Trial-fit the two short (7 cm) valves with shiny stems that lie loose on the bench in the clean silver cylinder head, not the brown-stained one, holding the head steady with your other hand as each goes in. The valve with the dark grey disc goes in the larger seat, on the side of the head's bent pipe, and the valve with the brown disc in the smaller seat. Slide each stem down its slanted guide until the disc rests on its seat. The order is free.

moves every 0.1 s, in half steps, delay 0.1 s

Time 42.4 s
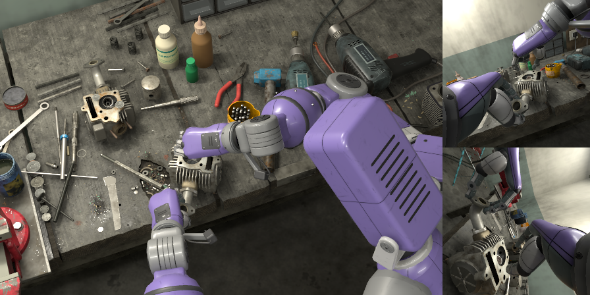C556 R469834472471579555405482475032t515515625i515580626m506544574r490540566e553831502 L464846440518590540539531413028t514477625i521434626m504435626r488439622e479823327

R510446483491500494500 Lt501505500i500493500m500493500r500493500
R510446483488500494500 Lt501510499i500489499m500489499r500484500
R508450484489500496500 L499498498t501514500i500485500m500486500
R504468489495500496500 L497486492t500516500i500483500m500484500r500483500
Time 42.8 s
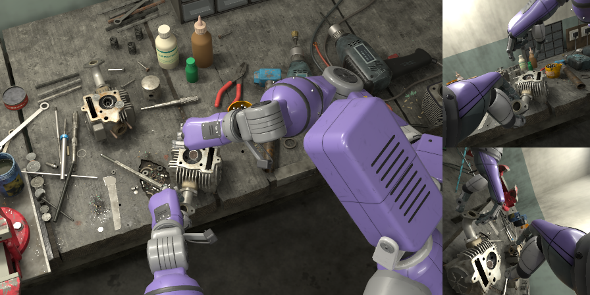C556 R471823468474583549404484476040t515509625i515584626m506544574r490540566e548824500 L464846440518590540539531413040t515482625i521427626m504428626r487431622e479823327

L495470486t500511500i500487500m500487500r500486500
L491454482t500505500r500489500
L491442477
L488436474
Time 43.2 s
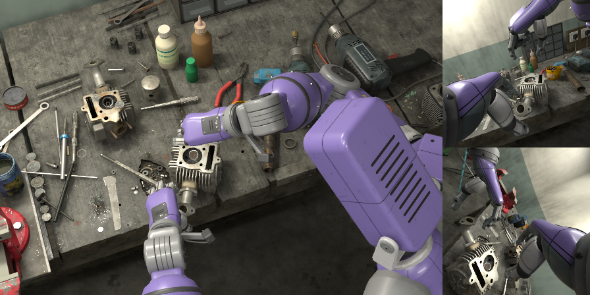C556 R471819467475585547404485477040t515509625i515584626m506544574r490540566e547821499 L463840437518590540539531413071t515497625i521410626m504411625r487412622e479821326

L487432472
L488434474
L489436476
L491460484
